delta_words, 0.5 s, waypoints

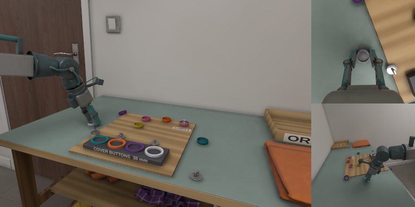R -237 295 749, 27 91 31, 76 0 -65, 37. Camera 320, 1 28 96, 100 -3 0

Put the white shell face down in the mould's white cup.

R right 16 up 25 near 16 cw 3 close 4
